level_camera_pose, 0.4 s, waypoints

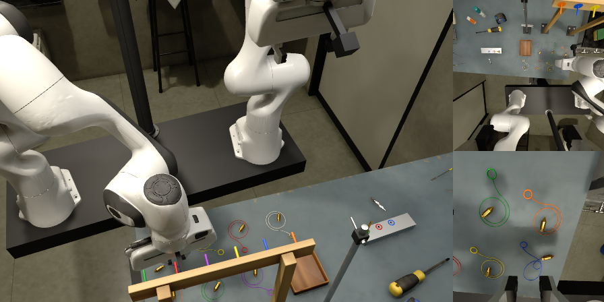R -121 875 430, -1 100 0, -92 -1 -39, 25. L 132 372 552, 0 100 0, -94 0 -34, 80. Camera 970, 0 75 66, 100 0 0
R470719358499600500408499461025 L533593388500600500406500466080

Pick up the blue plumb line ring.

R472740359500600500408500461025
